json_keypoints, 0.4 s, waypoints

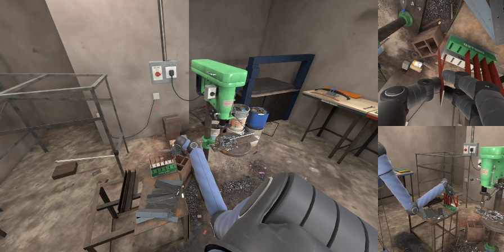R 814 -617 276, 51 -23 -83, 14 97 -18, 0, tips 0 -9 175, 15 10 177, -15 9 178. Base. Head -45 32. Camera 119 -71 1084, 60 -60 -53, -71 -71 0
{"arm": {"points": [752.5, -589.9, 375.3, 812.7, -626.7, 277.6, 815.5, -607.2, 274.1], "thumb": [0.0, -9.3, 174.8], "index": [15.2, 10.0, 177.4], "middle": [-15.2, 9.3, 177.8]}, "base": [0.0, 0.0, 0.000], "head": [-0.786, 0.558]}

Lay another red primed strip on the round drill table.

{"arm": {"points": [606.4, -635.8, 340.5, 693.0, -689.1, 276.0, 693.2, -671.6, 265.1], "thumb": [0.0, 15.0, 161.6], "index": [15.2, -12.7, 166.3], "middle": [-15.2, -12.8, 166.8]}, "base": [-0.1, 0.1, 0.000], "head": [-0.784, 0.557]}
